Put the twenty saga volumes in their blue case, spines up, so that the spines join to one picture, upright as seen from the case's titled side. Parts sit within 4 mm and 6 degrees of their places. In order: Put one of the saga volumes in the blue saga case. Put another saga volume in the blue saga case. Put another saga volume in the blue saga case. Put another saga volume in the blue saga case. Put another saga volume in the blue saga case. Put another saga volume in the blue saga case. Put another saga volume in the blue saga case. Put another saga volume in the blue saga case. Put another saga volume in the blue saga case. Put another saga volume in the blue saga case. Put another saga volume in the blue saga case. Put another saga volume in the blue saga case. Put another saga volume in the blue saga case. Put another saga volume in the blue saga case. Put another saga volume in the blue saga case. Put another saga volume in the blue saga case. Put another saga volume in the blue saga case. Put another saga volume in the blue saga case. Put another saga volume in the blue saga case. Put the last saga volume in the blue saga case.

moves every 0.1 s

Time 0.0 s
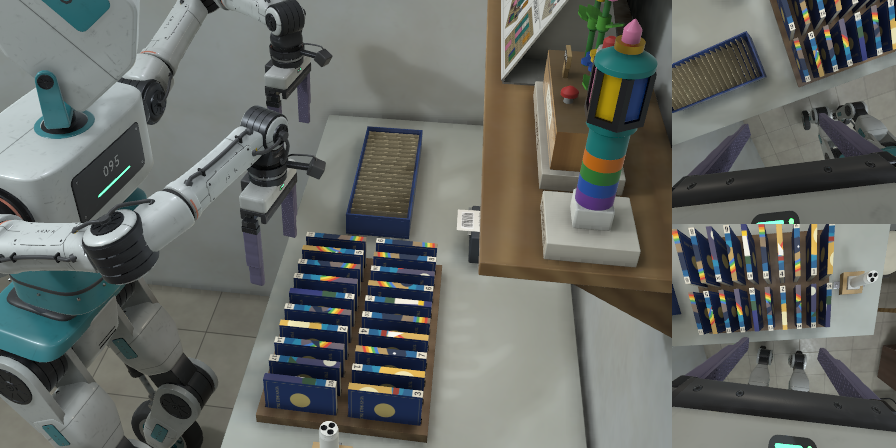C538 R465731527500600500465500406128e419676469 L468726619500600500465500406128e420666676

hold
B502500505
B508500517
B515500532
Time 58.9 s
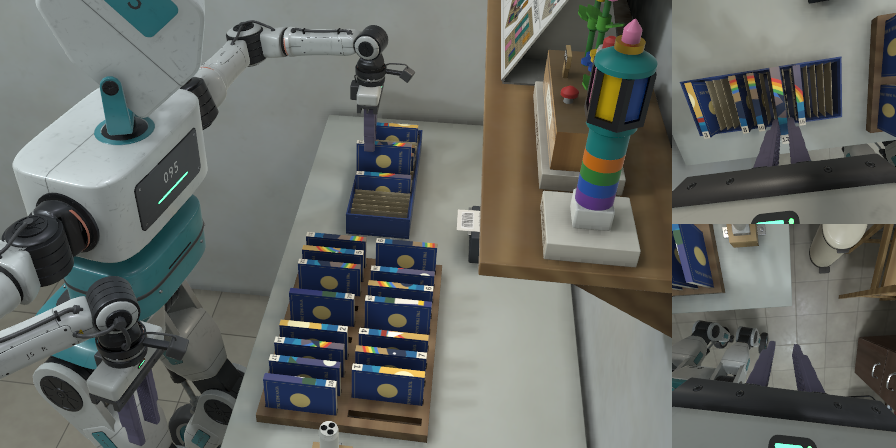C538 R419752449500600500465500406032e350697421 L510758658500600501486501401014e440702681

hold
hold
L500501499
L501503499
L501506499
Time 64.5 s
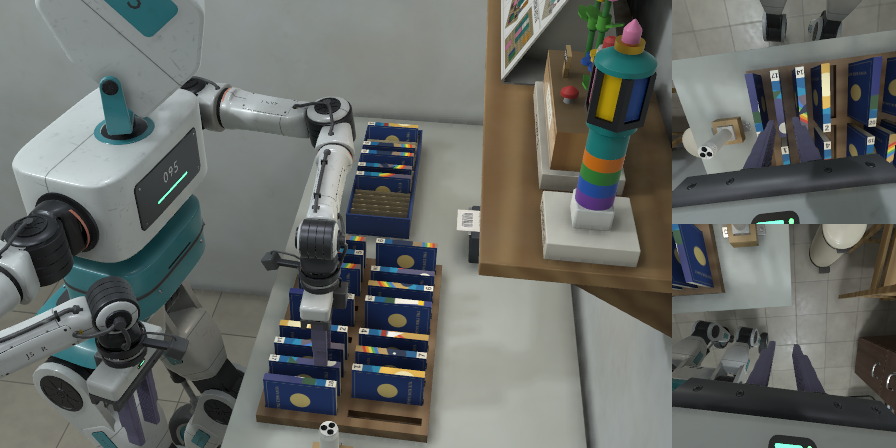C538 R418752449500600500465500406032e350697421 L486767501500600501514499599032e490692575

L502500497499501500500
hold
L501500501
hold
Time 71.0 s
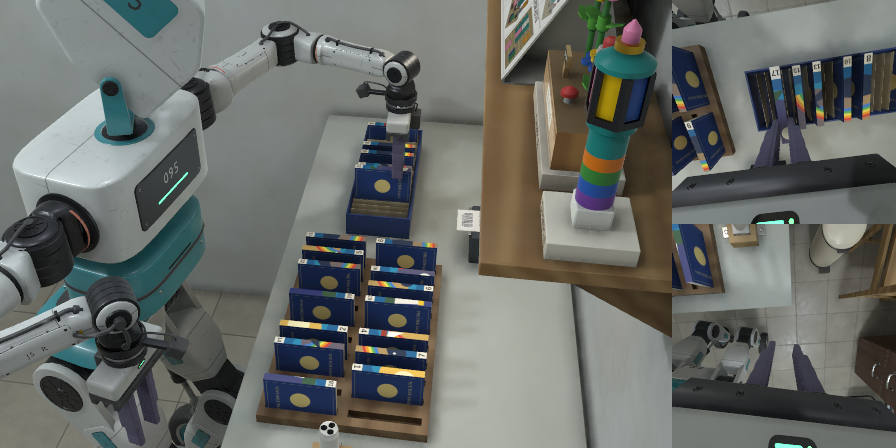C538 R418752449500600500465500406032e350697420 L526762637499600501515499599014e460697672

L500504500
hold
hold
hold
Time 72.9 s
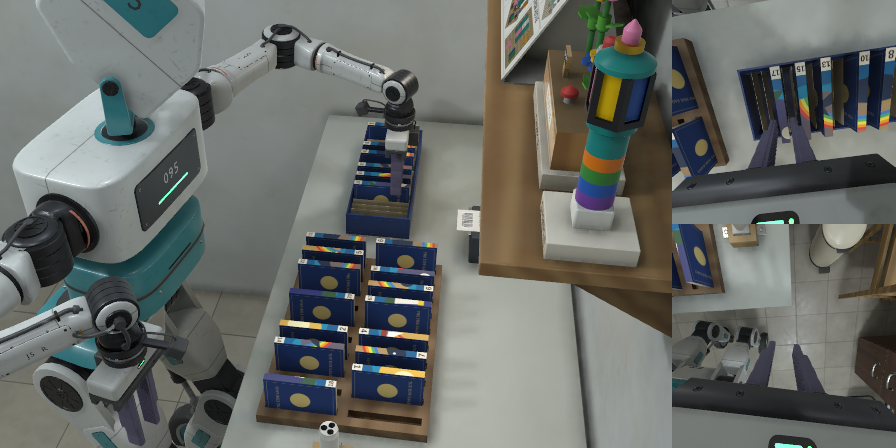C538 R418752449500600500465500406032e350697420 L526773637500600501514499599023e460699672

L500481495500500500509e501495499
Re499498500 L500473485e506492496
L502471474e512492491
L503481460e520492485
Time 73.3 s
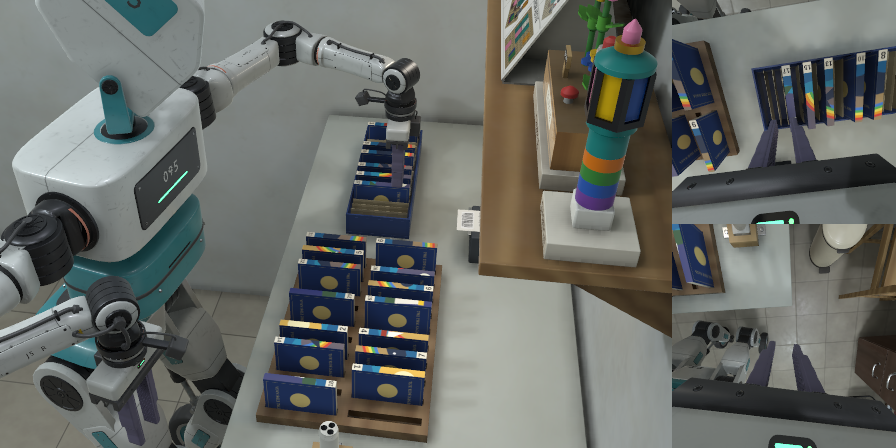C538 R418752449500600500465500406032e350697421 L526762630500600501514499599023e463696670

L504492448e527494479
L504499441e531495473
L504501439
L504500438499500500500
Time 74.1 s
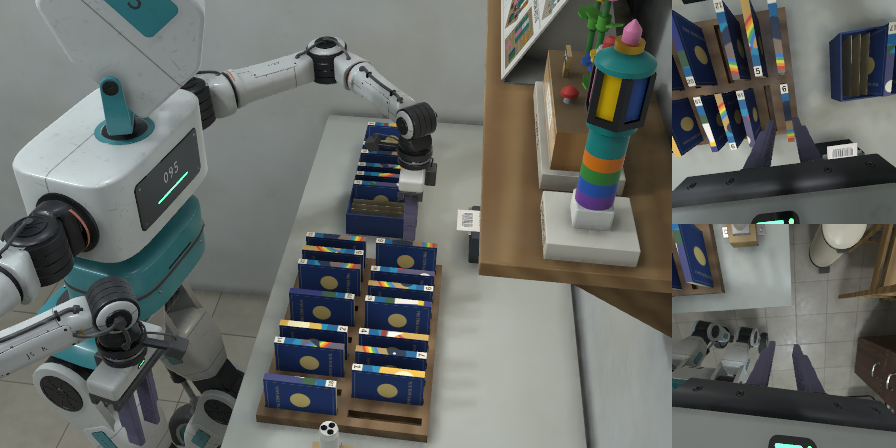C538 R419752449500600500465500406032e350697420 L530762579499600501514499599032e488692641

L504508440
L504511446
L504511455
L503508469
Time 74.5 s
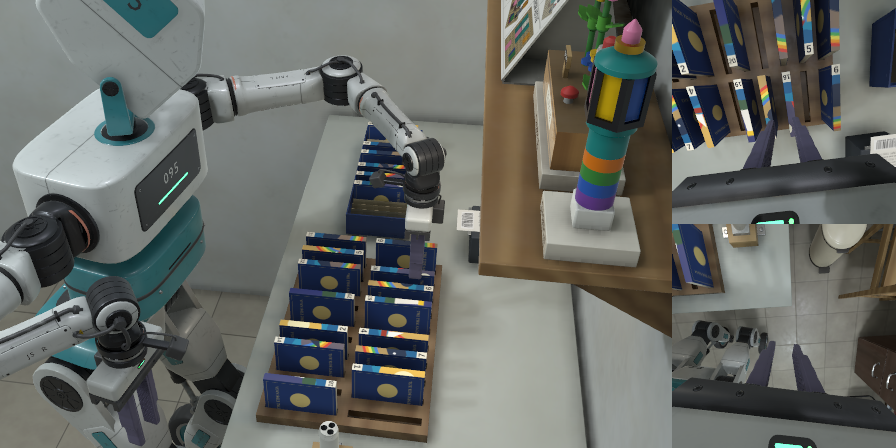C538 R419752449500600500465500406032e350697420 L531766555499600501514499599032e495694620

L502504481
L501502492
hold
L500500500
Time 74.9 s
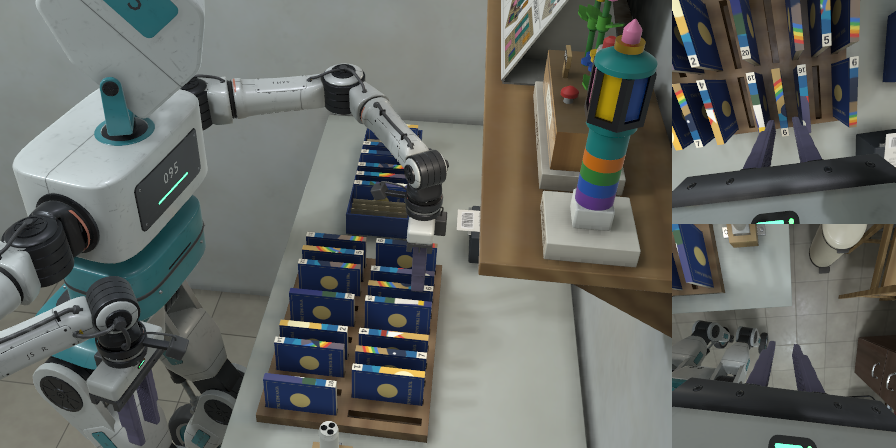C538 R419752449500600500465500406032e350697420 L532767550500600501514499599032e496695616

hold
hold
L500505500
L500510499499501499500
L500512499
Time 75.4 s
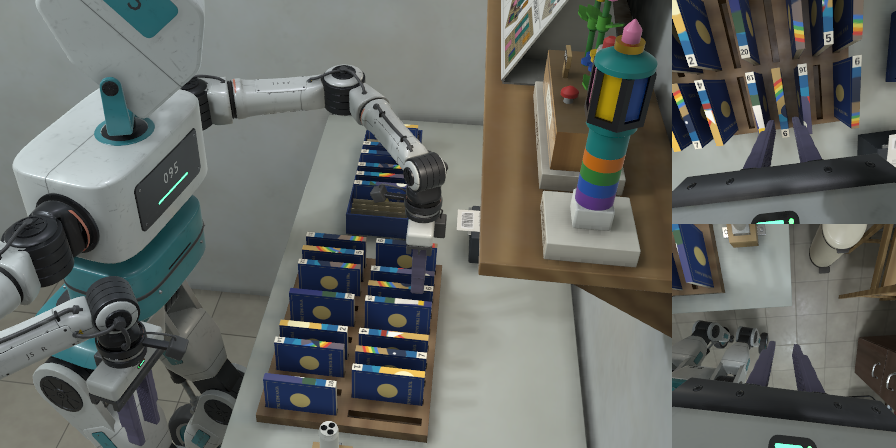C538 R418752449500600500465500406032e350697420 L532769550500600500515500599032e496696616

L500510500500500500500
L500507500
L500504500
hold
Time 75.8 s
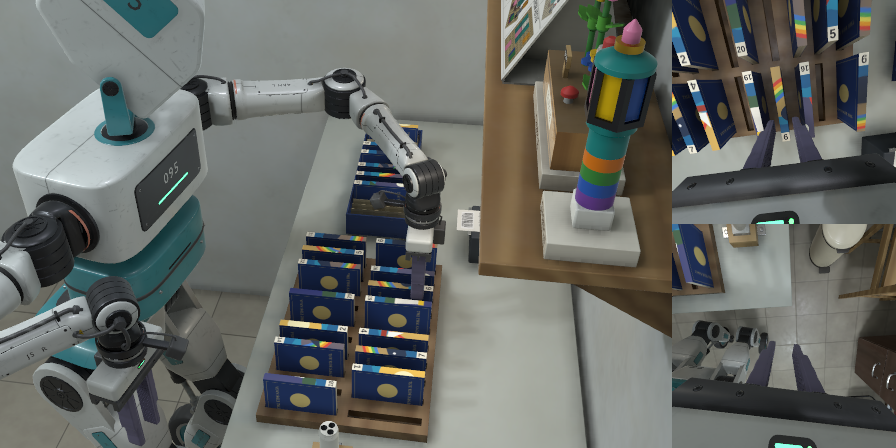C538 R418752449500600500465500406032e350697420 L532772550500600500515500599032e496698616

hold
L500500500500500500468
hold
hold
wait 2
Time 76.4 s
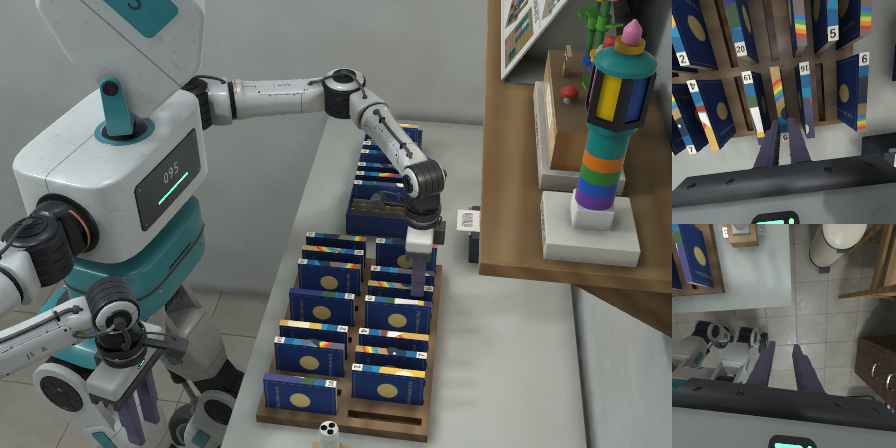C538 R418752449500600500465500406032e350697420 L532772550500600500515500599014e496698616

hold
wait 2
L500491500e500491499
L500479500
L500460500
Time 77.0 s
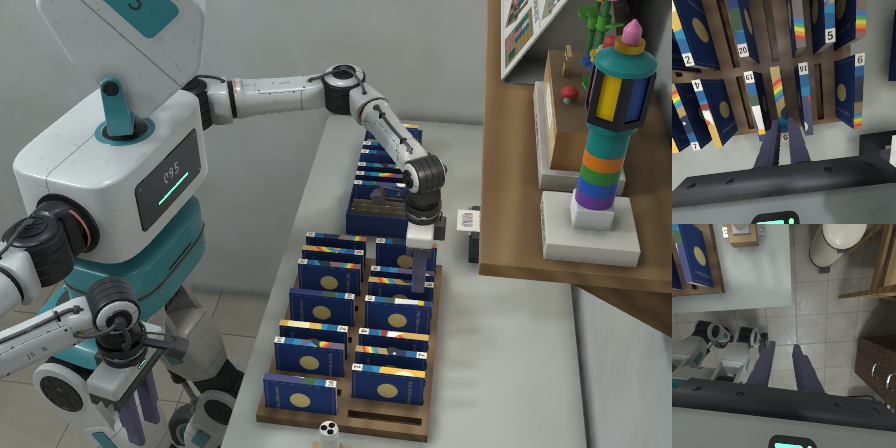C538 R419752449500600500465500406032e350697420 L532768550500600500515500599014e496695616

L499446501500499500500
L499443508500495500500
L498450517500490501500
L497467531500481501500e493484525
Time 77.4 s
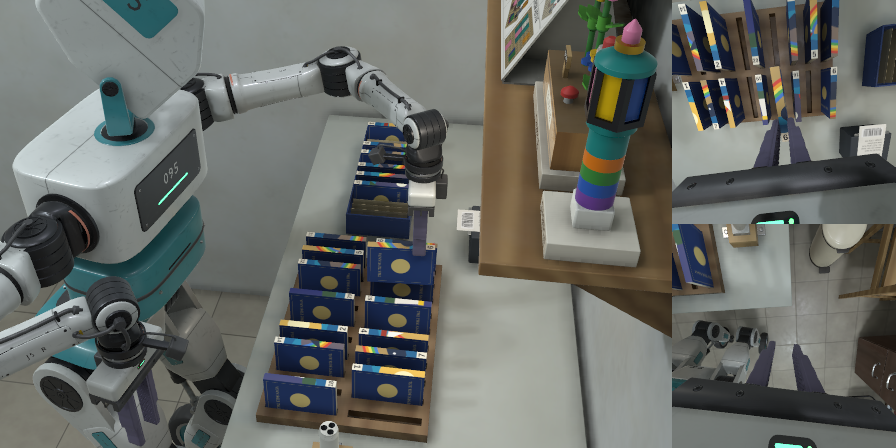C538 R418752449500600500465500406032e350697420 L531746553500600499507501600014e494686619

L495484545500472500500e489490540
L493495558500463500500e484498551
L492499566500458501500e479502554
L492500569500456502500
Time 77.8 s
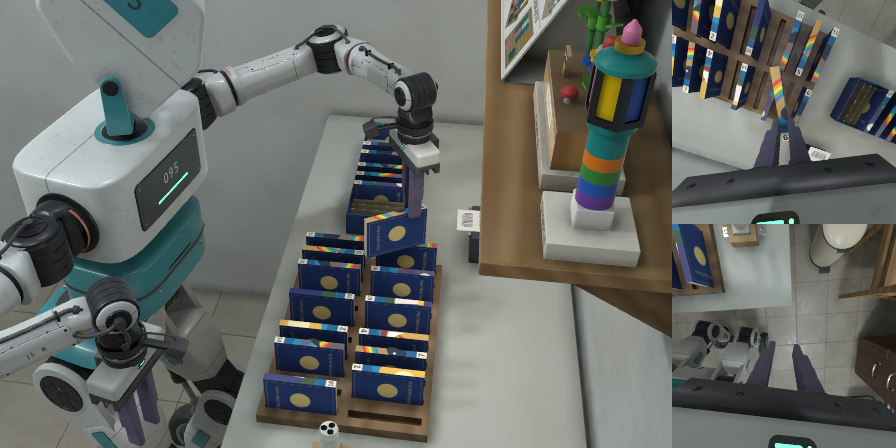C538 R419752449500600500465500406032e350697421 L529741577501600499456501590014e487684640

L492500569501456501500
L492500569501456501500
L492499569500456501500
L492499569500456501500
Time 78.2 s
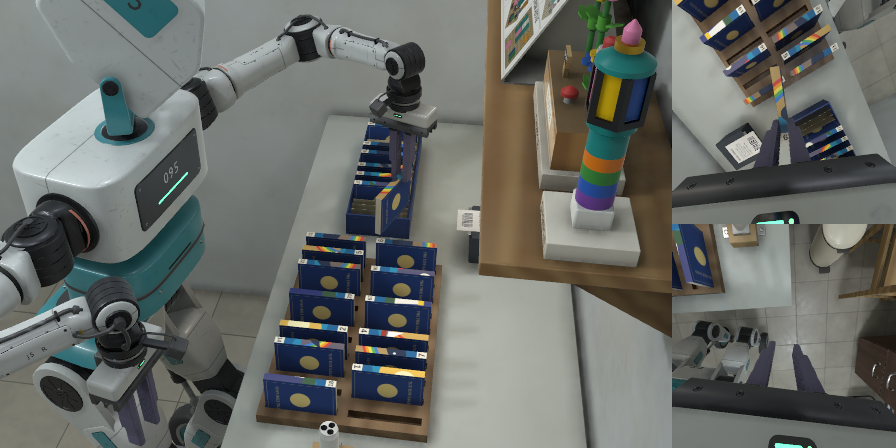C538 R419752449500600500465500406032e350697421 L525741607501600499410501544014e473688661

L492500569501456501500
L492500569501456501500
L492500569501456500500
L492500569501456500500
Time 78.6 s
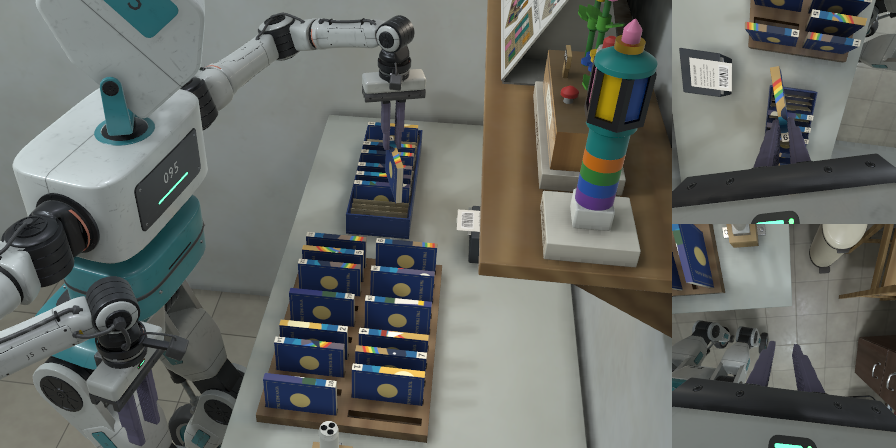C538 R419752449500600500465500406032e350697421 L521741638500600500402500478014e458694673

L492500568500456500500
L492500568500456500500
L493500568501456500500
L493499566501458500500
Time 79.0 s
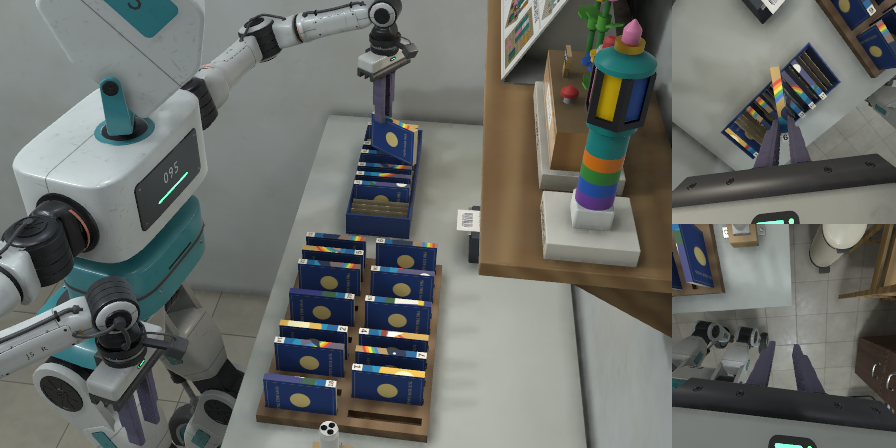C538 R418752449500600500465500406032e350697421 L518741667500600500437500422014e447698679

L494500561501462500500
L495501549501469500500
L497503535501477500500
L499510520501487500500
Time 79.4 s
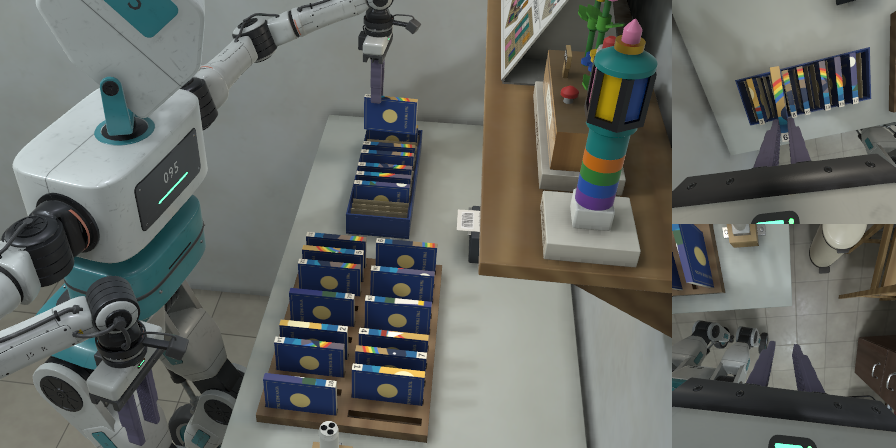C538 R418752449500600500465500406032e350697421 L515742689499600500481500402014e445698680

Re500499500 L500519508500495500500e496506501
L501526502500499499500
L501528500
L500523500
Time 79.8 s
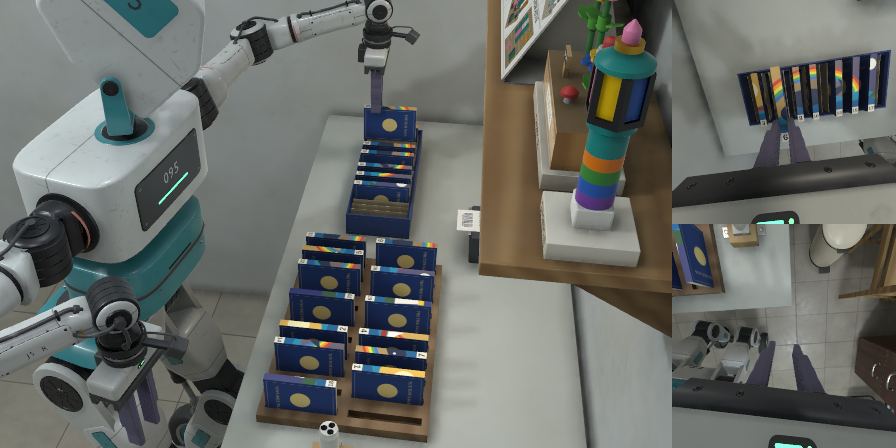C538 R419752449500600500465500406032e350697421 L515753691500600501486500401014e442700680

L500514499
L500506499
hold
hold
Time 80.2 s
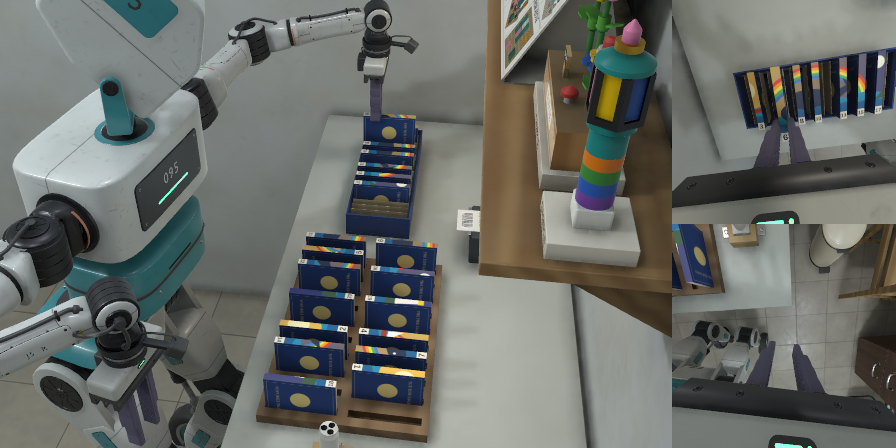C538 R419752449500600500465500406032e350697421 L515757691500600500485500401014e441701681

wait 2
L502501499
L502503499
L501506499
L501508499
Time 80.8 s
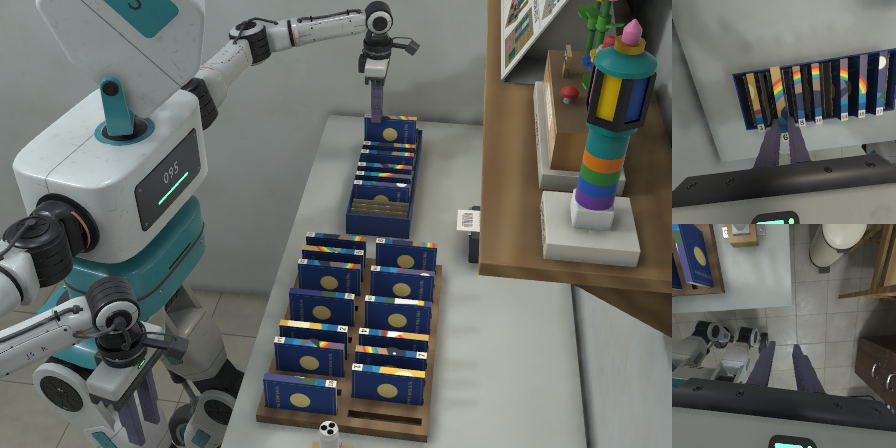C538 R419752449500600500465500406032e350697421 L515758691500600500485500401014e442701681

L500508500
L500507500
L500505500
L500503500
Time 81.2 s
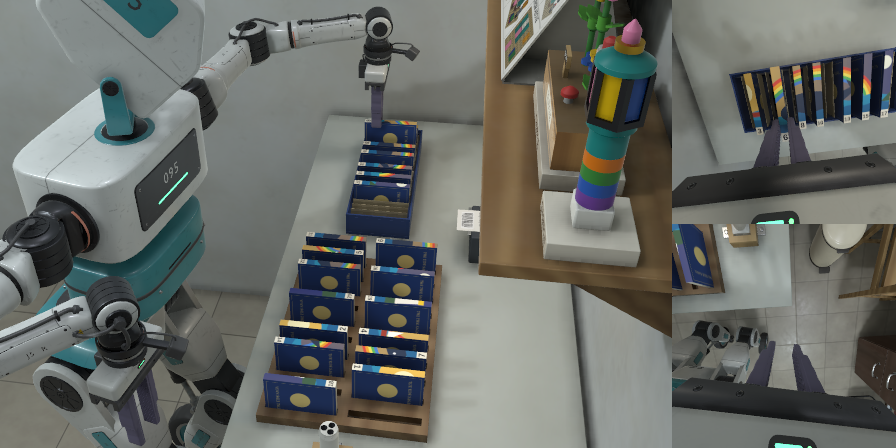C538 R419752449500600500465500406032e350697421 L516761691500600500485500401014e441701681

hold
L500500500
hold
hold
L500508500
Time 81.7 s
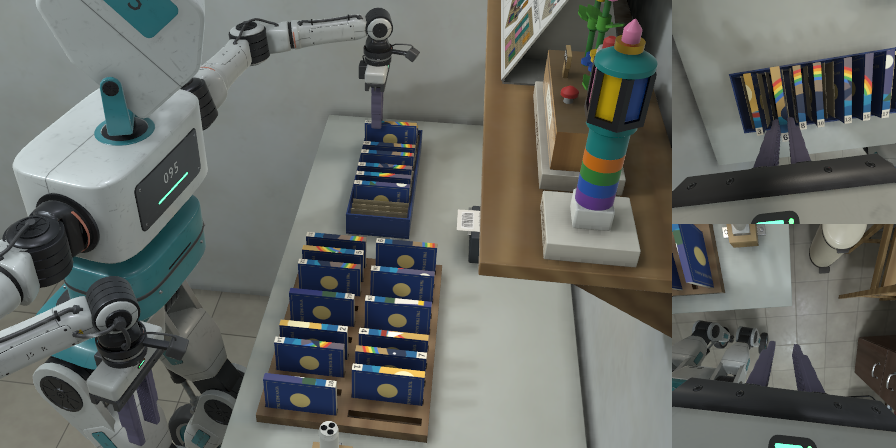C538 R419752449500600500465500406032e350697421 L516762691500600500485500401014e441701681

L500517500
L501520500
L501518499
L501512499
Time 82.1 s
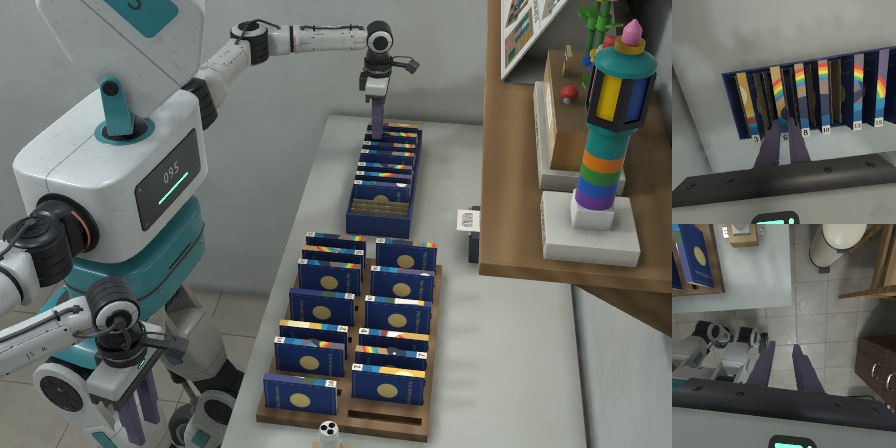C538 R419752449500600500465500406032e350697421 L516770691500600500485500401014e441701681

L500507500500500500510
L500502500500500500509
L500500500
hold
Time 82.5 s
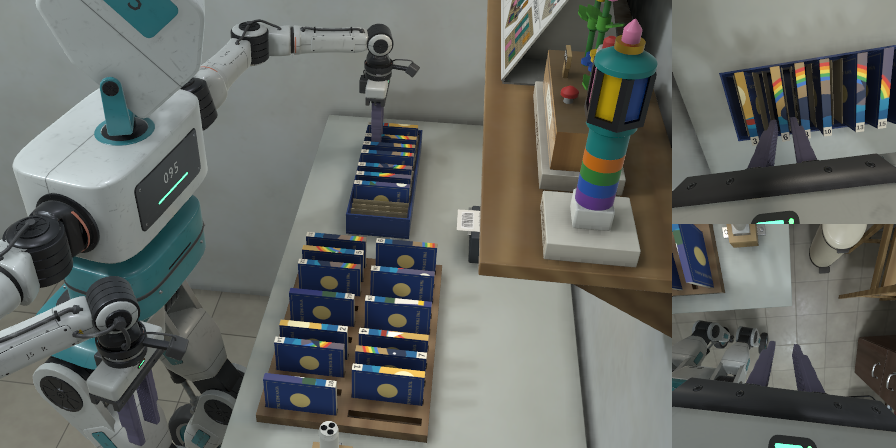C538 R418752449500600500465500406032e350697421 L516771691499600501485500401024e442701681

hold
hold
L500498499
L499491497500502500500
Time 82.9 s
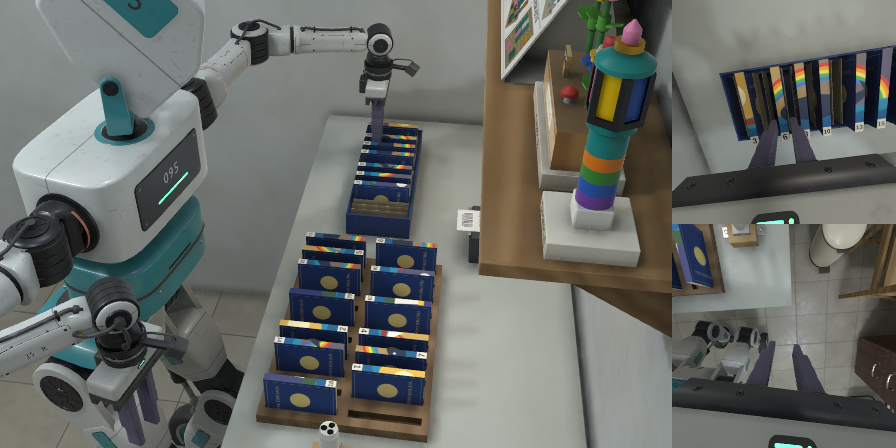C538 R419752449500600500465500406032e350697421 L516771691500600500485500401023e442701681

L499482493500506500509
L497476482500515500500
L495476470500524500500
L493484458500534501500
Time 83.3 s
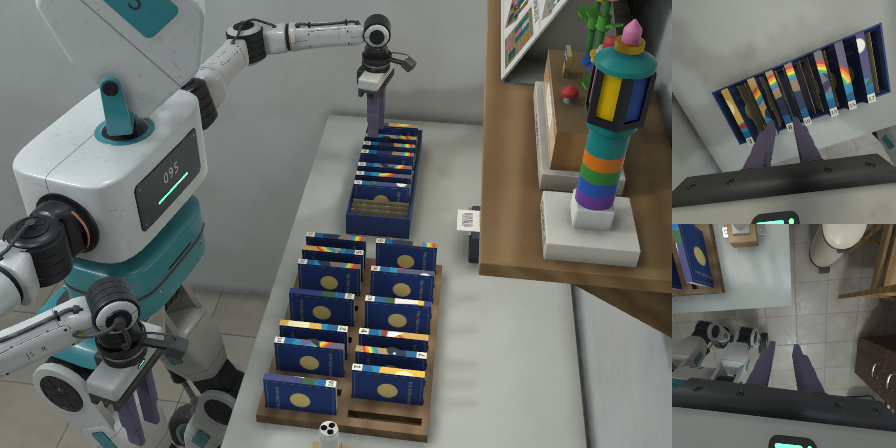C538 R418752449500600500465500406032e350697421 L514761681500600501459501409032e440701681

L491494448500542501500e497503500
L490500441500547500500e501504499
L490501439500548500500
L490500439499548501500
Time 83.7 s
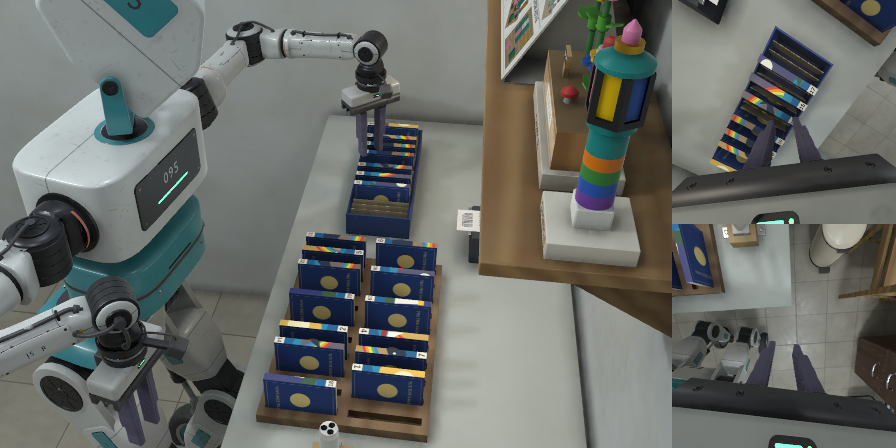C538 R418752449500600500465500406032e350697420 L510760656501600502409501458032e439702681

L490501439499548501500
L490501439499549501500
L490500439499549501500
L490500439499548500500
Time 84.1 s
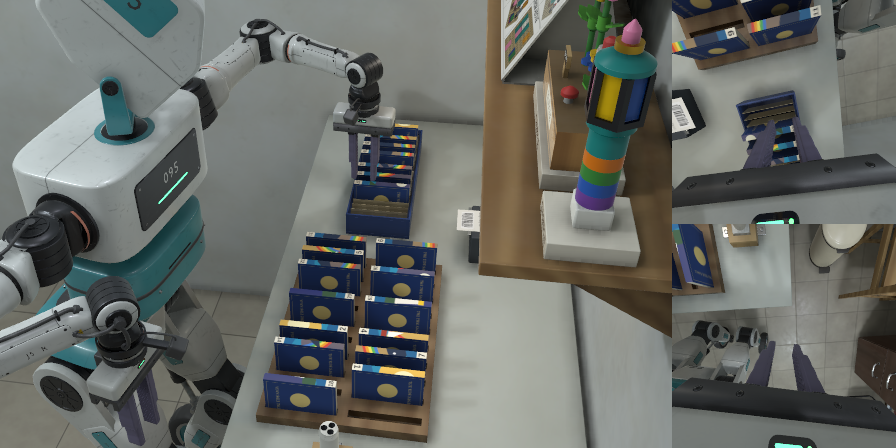C538 R418752449500600500465500406032e350697421 L506761629500600501405500530032e448699678

L490500439499548500500
L490501439499548501500
L490504439499548501500e538486475
L490507439499548500500e540485469
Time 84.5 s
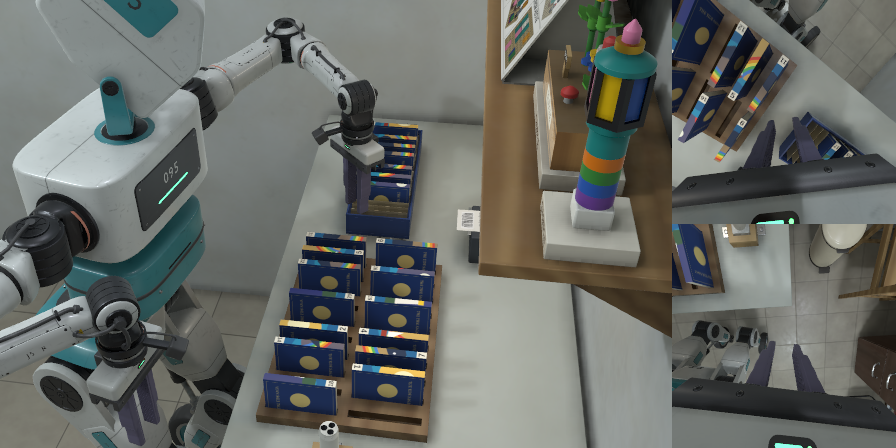C538 R419752449500600500465500406032e350697421 L502762602500600501449499586032e464694670

L490509442499547500500e539488465
L491511448499542500500
L493510456499535500500
L495507469499524500500
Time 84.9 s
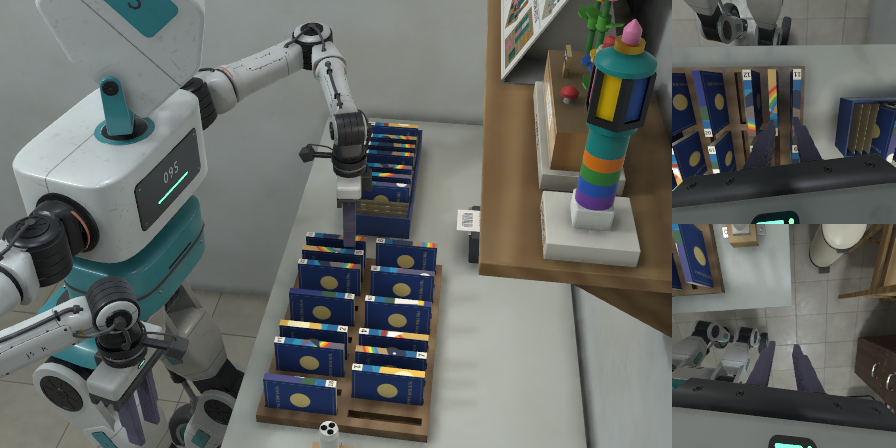C538 R419752449500600500465500406032e350697421 L498766581500600501506499600032e479690655

L498504482499514500500
L499502492499507500500
hold
hold
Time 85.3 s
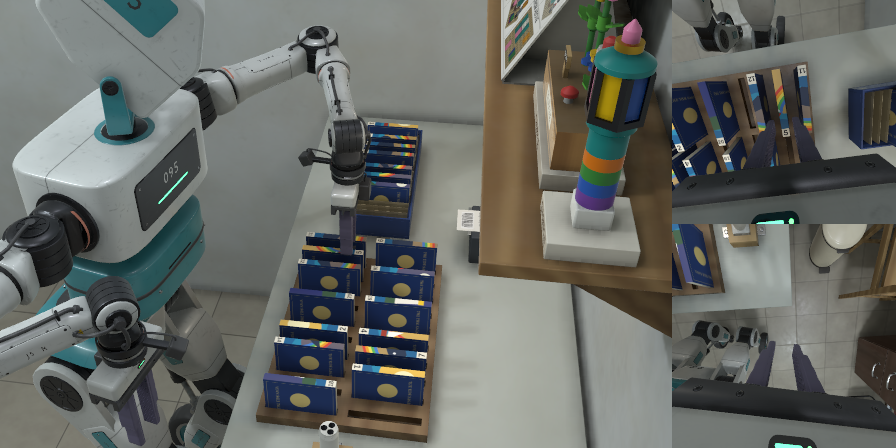C538 R419752449500600500465500406032e350697421 L497767578500600500515500599032e482690651

hold
L501506501500499500500
L502511500
L501512500500499500500
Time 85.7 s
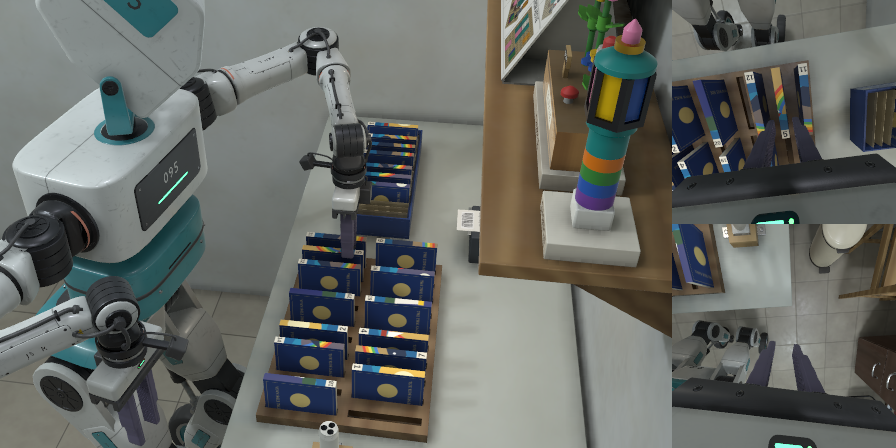C538 R419752449500600500465500406032e350697421 L498770578500600500514500599032e482691651

L501510500
L501507500
L500504500
hold
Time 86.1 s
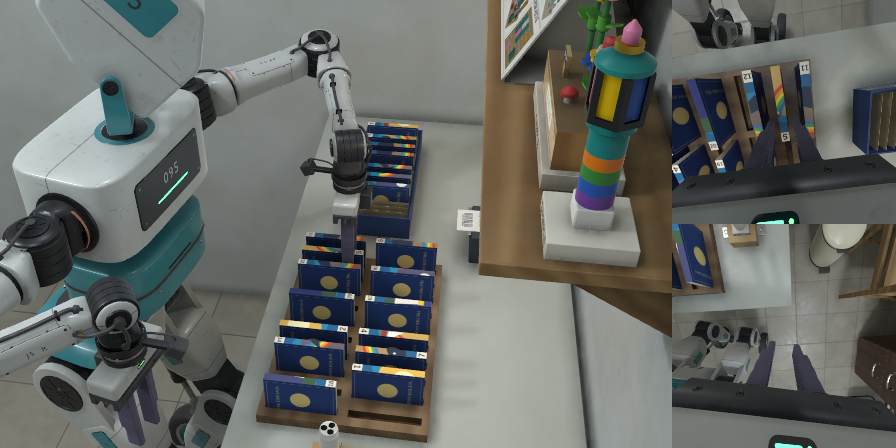C538 R419752449500600500465500406032e350697421 L498773578500600500514500599032e482692650

hold
L500500500500500500468
hold
hold
hold
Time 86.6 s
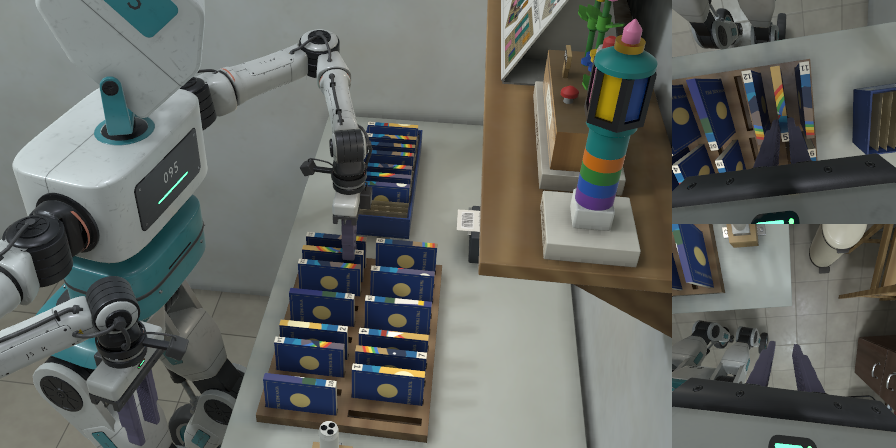C538 R418752449500600500465500406032e350697421 L498773578500600500514500599014e482693650

hold
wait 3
L500491500
L500479500
L500461500
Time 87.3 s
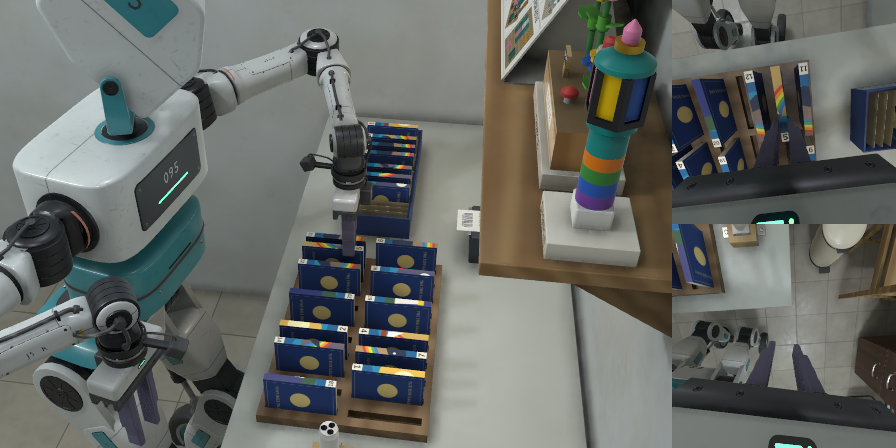C538 R419752449500600500465500406032e350697421 L498768578500600500514500599014e482691651

L500446502500499500500
L501443507500495500500e492479506
L502451515500489500500e489482509
L504468529500478501500
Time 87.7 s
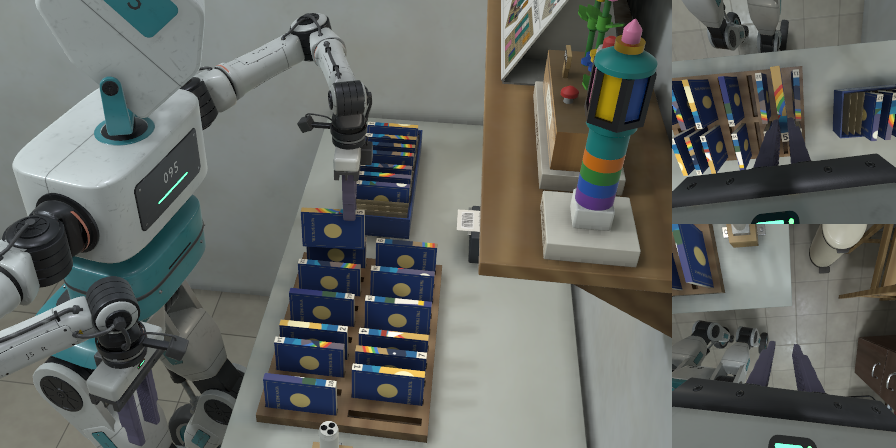C538 R418752449500600500465500406032e350697421 L499746581501600500506500600014e478684654

L507484542500468501500
L509494554500459500500
L509498561501454500500
L509500564501451501500
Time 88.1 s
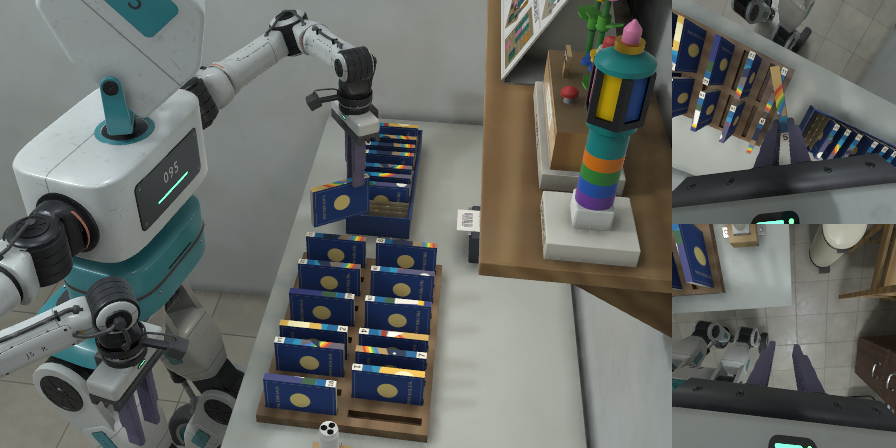C538 R419752449500600500465500406032e350697421 L502741603500600499450501586014e465689668

L510501564501451501500
L511501565501451500500
L511500565501450500500
L511500565501450500500
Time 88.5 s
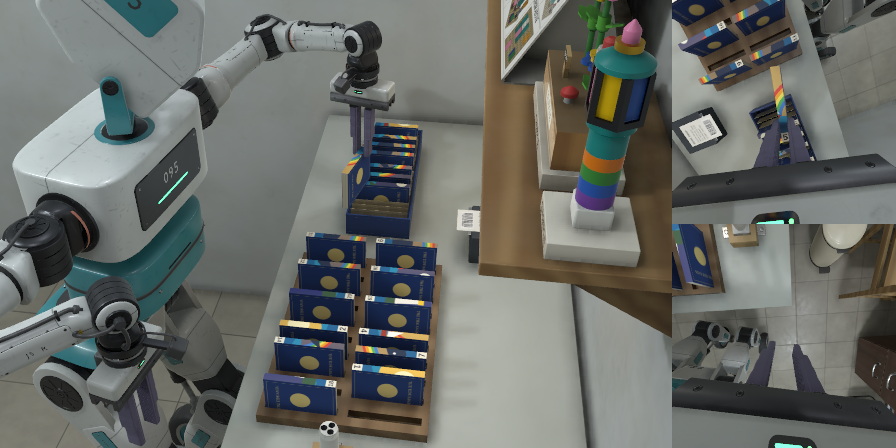C538 R418752449500600500465500406032e350697421 L506741631500600499404500529014e450696677

L511500565501451500500
L510500565501451500500
L510500565501451500500e490508503
L511500565501451500500e495505500
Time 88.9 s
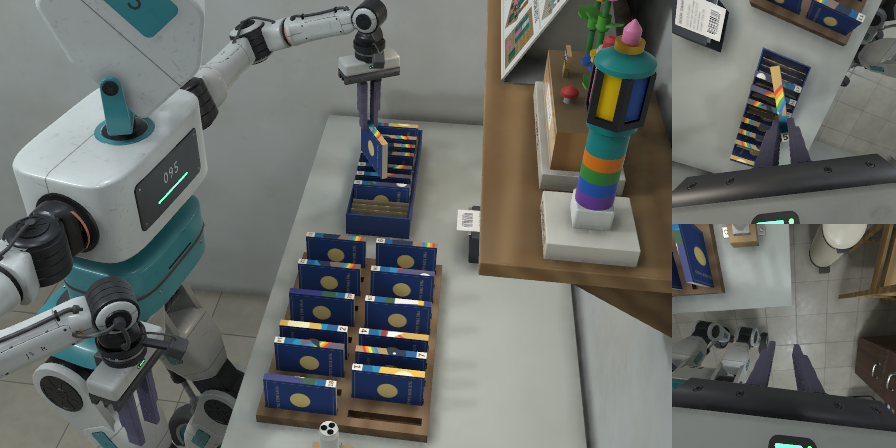C538 R418752449500600500465500406032e350697421 L510741659500600499410499456014e443700680

L512500565501451500500e499501500
L511500563501452500500e503498498
L510501558501456500500
L508501547502465500500
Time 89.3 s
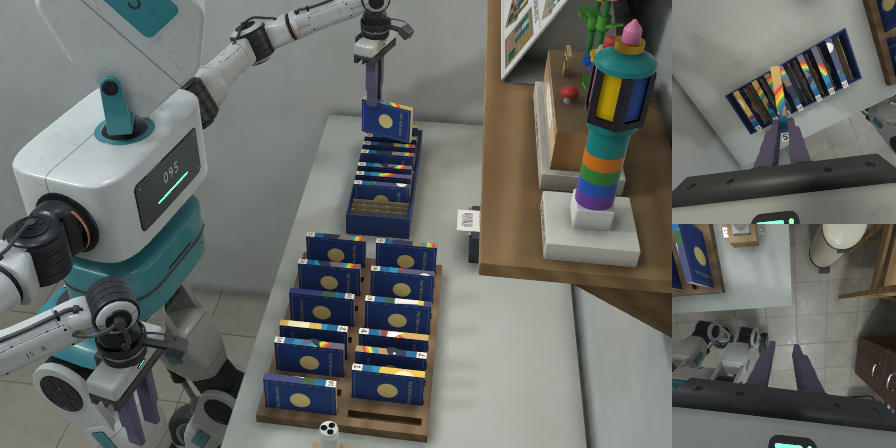C538 R419752449500600500465500406032e350697421 L514742686499600498460498408014e444700680

L506502534502474500500
L505510519501485499500
L504519509501494499500
L502526503
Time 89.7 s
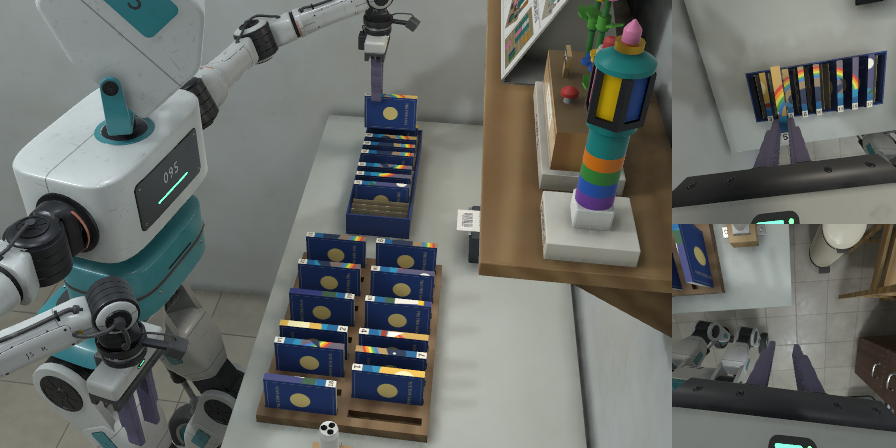C538 R418752449500600500465500406032e350697421 L516746696500600499485499401014e445699679

L501528500
L500523500500500500500
L500514500
L500506499
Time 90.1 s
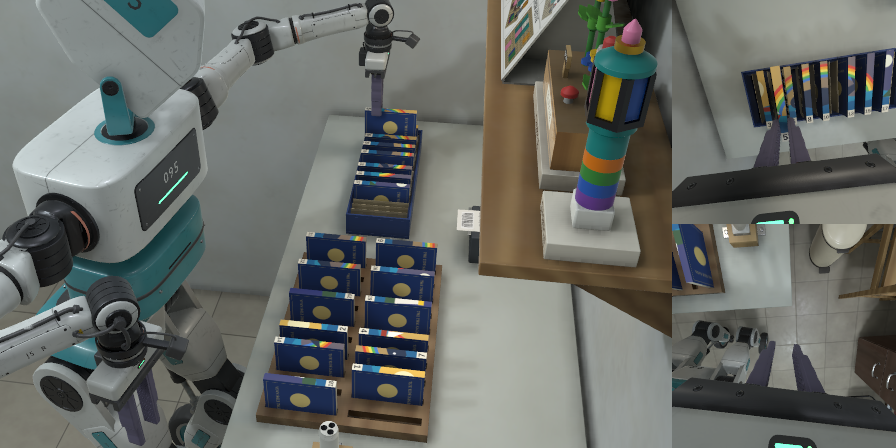C538 R419752449500600500465500406032e350697421 L516756696499600500486500401014e443700680

hold
hold
hold
L501501500
L501504500
